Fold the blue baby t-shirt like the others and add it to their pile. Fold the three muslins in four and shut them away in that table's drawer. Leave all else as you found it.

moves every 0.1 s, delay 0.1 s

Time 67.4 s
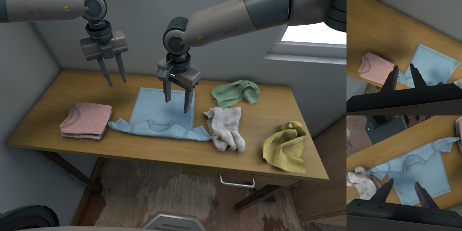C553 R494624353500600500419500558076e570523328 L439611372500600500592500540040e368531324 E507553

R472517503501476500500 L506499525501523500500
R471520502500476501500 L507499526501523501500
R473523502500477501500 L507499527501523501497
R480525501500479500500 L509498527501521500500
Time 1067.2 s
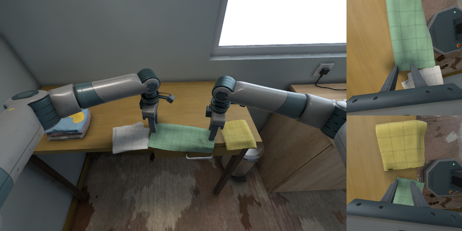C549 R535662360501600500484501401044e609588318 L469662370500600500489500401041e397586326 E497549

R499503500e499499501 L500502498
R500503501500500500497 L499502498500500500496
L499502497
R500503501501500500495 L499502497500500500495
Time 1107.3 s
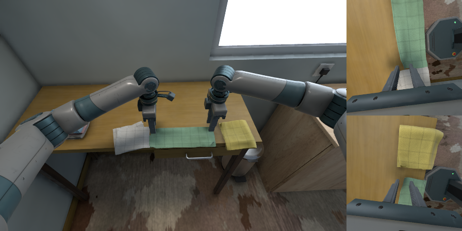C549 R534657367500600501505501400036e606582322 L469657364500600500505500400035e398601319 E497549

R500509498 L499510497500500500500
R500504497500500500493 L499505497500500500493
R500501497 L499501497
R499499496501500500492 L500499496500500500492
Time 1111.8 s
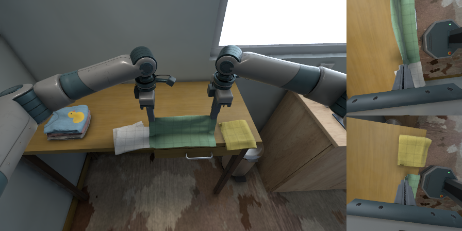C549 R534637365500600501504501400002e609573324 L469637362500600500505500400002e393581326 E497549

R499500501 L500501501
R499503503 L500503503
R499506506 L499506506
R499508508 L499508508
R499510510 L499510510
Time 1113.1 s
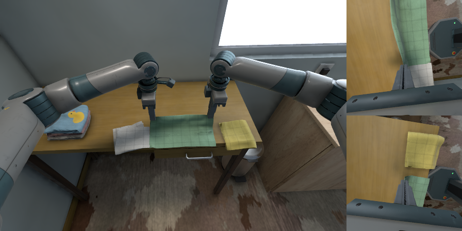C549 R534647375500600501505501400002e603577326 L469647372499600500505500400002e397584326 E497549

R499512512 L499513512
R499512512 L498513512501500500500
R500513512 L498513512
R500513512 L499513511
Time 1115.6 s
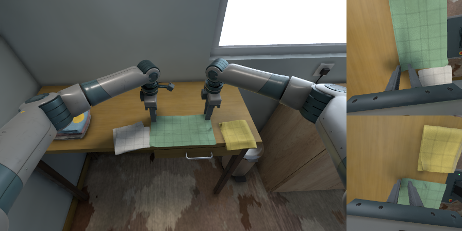C549 R533660386500600501504501400026e596582328 L468660382499600500505500400026e404589327 E497549

R500482495 L500482495
R499482489500500499507 L500482489500500500507
R497488481 L500488481
R495495475500500500504 L500495475500500500504
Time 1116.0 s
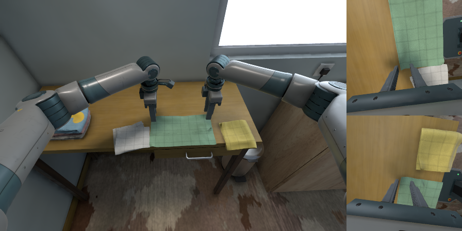C549 R533655384500600501504501400040e598580328 L468655381499600500505500400040e402587327 E497549

R495501472 L500501472
R497506475 L501506475
R498513480 L501513480
R500514487 L501514486e497507496
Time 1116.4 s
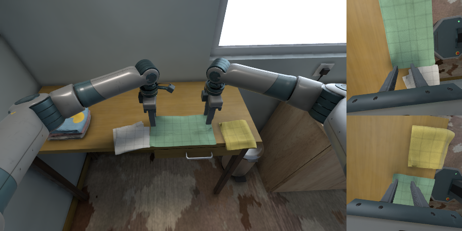C549 R532655376500600502504502400044e601581326 L469655373499600501505501400044e398589325 E497549

R500510492 L500510492
R500504496
hold
hold
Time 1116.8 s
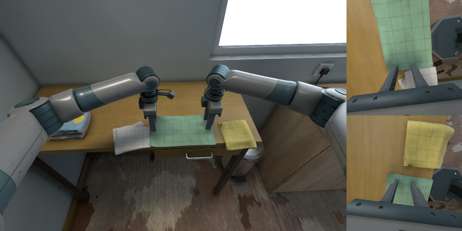C549 R532659373500600501504501400044e602583325 L469659370499600500505500400044e397590324 E497549

hold
R500501499 L499501499
R500503499499500500500 L500503499
R500505499 L500505499
R499506499498500499500 L500506499
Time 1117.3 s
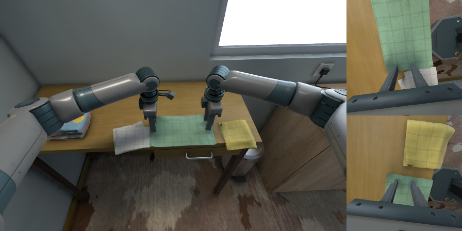C549 R532660373500600501504501400044e602584325 L469660370499600500505500400044e397591324 E497549

R499506499 L499507499
R499505499 L499506499
hold
R500501499500500500490 L500501500500500500490
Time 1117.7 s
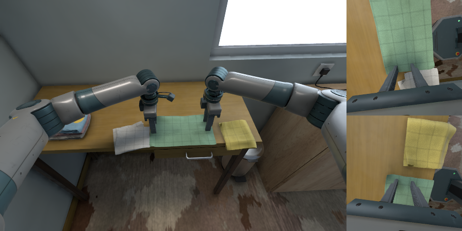C549 R532662373501600499504499400044e601585325 L469662370500600500505500400044e397592323 E497549

R500501501500500500490 L500501501500500500490
R500501503499500500490 L499501503500500500494
R499501504499500500494 L499501504
R499501504500500500490 L499501505500500500492
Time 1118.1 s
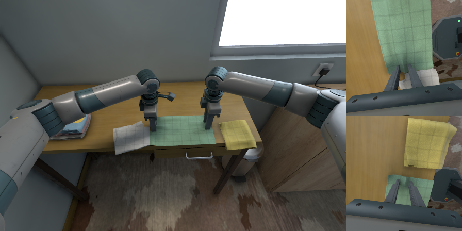C549 R532662374501600499504499400028e600585326 L469662371500600500505500400029e398592324 E497549

R499501504e496498503 L499501505
R500501504 L499501504
R500501503 L499501503
hold
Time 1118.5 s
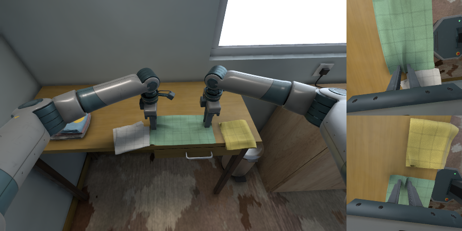C549 R532662376501600499504499400022e599584326 L469662372500600500505500400021e399592324 E497549

hold
L499501500500500500503
hold
hold
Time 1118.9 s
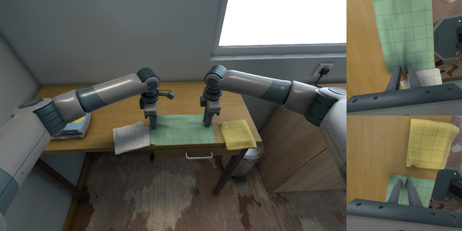C549 R532662376501600499504499400022e599584327 L469662373500600500505500400024e399592325 E497549

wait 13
R500500499501500500497 L499500499500500500495
R500499499502500501490 L499499499501500500490
L499498499
R500498499 L500498498
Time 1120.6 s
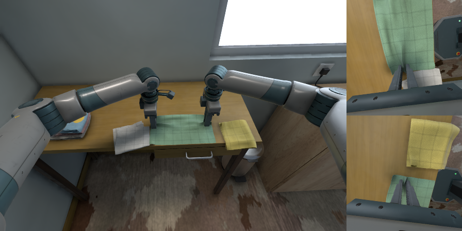C549 R532662376501600500504500400013e600583326 L469662373500600500505500400014e399591324 E497549

R499498499501500500500 L500498498
hold
hold
L499498499500500500497
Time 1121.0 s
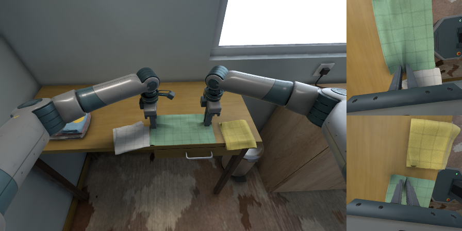C549 R532661376500600501504501400012e600583325 L469662372500600501505501400014e398591324 E497549

hold
hold
R500498499
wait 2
L500499499
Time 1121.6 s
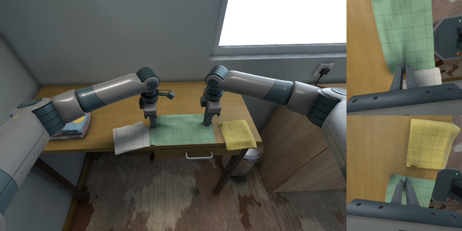C549 R532661376500600501504501400012e600583325 L469661372500600501505501400011e398591324 E497549

hold
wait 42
R499499499500500500494 L499499499500500500495
R499499499500500500494 L499499499500500500495
hold
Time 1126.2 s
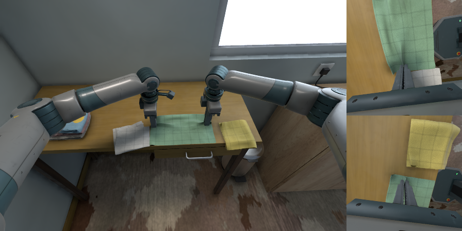C549 R532661376500600501504501400003e600583325 L469661372500600500505500400003e398591324 E497549

R500499498500500500495
L500499499
hold
hold
hold
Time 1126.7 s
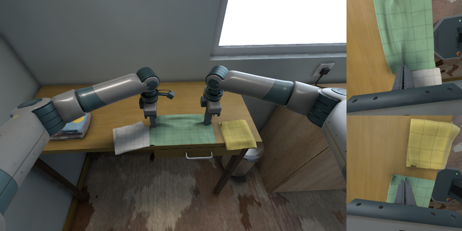C549 R532661375500600501504501400002e601583325 L469661372499600500505500400003e398591324 E497549

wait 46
R499495500 L499495499
R499491500 L499491500
R499487501 L500487501
R500485501 L500485501
R500485501 L500485501
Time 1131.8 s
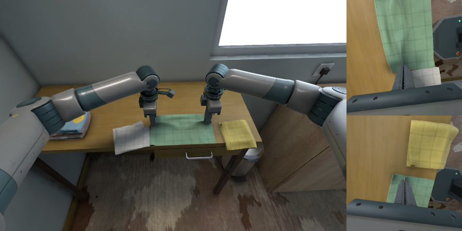C549 R532659376500600501504501400002e601582326 L468659373499600500505500400003e398590324 E497549

R500487501 L500486501
R499491500
hold
hold
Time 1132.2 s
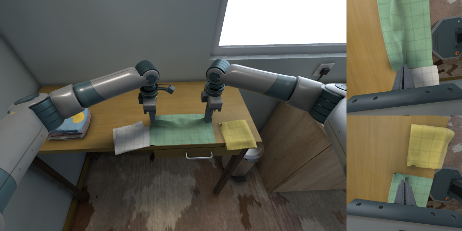C549 R532655376500600501504501400002e601580326 L469655373500600501505501400003e398588325 E497549

hold
R501492502 L499492501
R502486504 L498485504
R502479504498500500500 L498479504498500500500
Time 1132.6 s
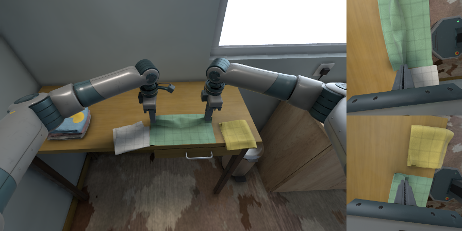C549 R532654377500600501504501400002e601580326 L469654374499600500505500400003e398588325 E497549

R501477502496500499500 L498477502496500499500
R500478497493500499500 L499478497493500499500
R500482492490500499500 L499482493490500499500
R500489487488500499500 L500489488488500500500
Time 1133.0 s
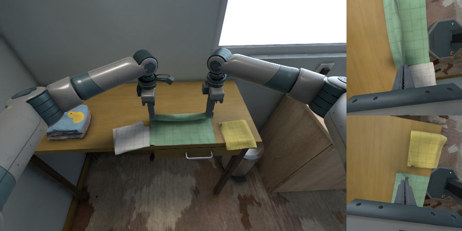C549 R532647377501600496504496400002e600576328 L468647374500600495505495400003e399584327 E497549

R500495484487500499500 L500495484487500500500
R501500481487500499500 L501500480487500500500
R501503479487500499500 L501503478487500499500e509502502
R500505477487500500500 L501504478487500499500e507498502
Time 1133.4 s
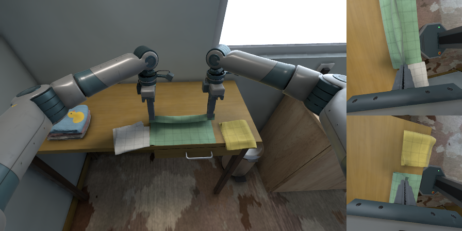C549 R532645372502598481504481402002e597576330 L468645369501598480505480402003e402583328 E497549

R500506478487500500500 L500505478487500499500e506495503
R501507478487500499500 L500507479487500500500e509498503
R501508480487500499500 L500508480487500500500e511503502
R501509481487500499500 L501510480487500499500e510504501
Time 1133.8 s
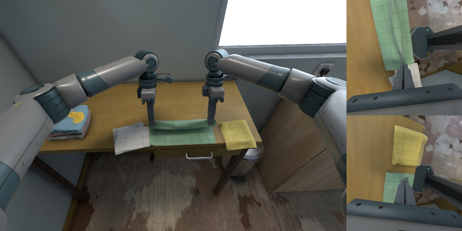C549 R533648365502594466504466406002e594578330 L469648362501594465504465406003e403583329 E497549

R500510482488500499500 L501510482488500499500e510501502
R500510484490500499500e490505503 L500509485490500499500e509501501
R500508487493500500500e492501503 L500507488493500500500
R500504492496500500500e494499503
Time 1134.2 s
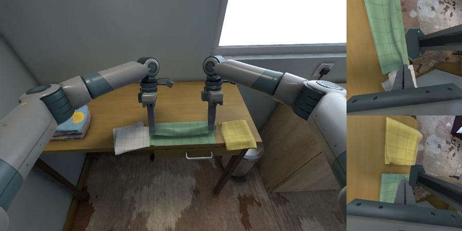C549 R533652359503588453504453412002e591581330 L469651356502588453504453412003e406583329 E497549

R500501496 L500502495498500500500
hold
hold
hold
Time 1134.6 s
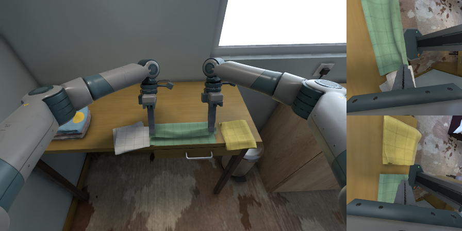C549 R533652358503587451504451413002e591581331 L469652355502587450504450413003e407584329 E497549

hold
R499505497501500500500 L500505498502500500500
R499511496502500500500 L500511496503500500500
R499515496505500500500 L500515496505500500500
R499514496507500500500 L500514496507500500500
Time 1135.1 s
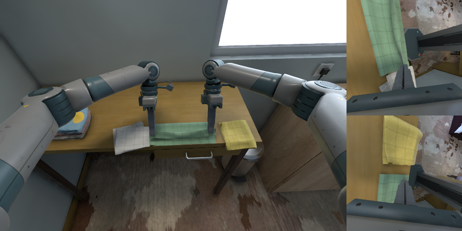C549 R533655358503588452504452412002e591582331 L469655355502588452504452412003e406585329 E497549

R499511497509500501500 L500511497509500501500
R500507498511500501500 L500508497511500501500
R500505498511500501500 L500505498512500500500
R500504499512500501500 L499504499512500500500
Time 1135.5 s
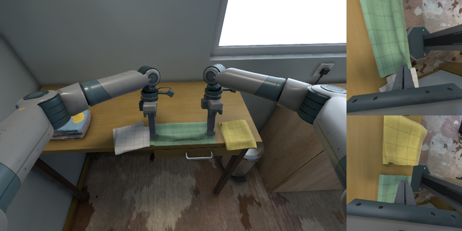C549 R533658357502593462504462407002e595583328 L469659354501592462504462408003e403587327 E497549

R500505499512500500500 L499504500512499500500
R500504500512500501500 L500503500511500500500
R500502500511500501500 L500502499511500500500
R500501499511500501500 L500501499511500500500e490497497
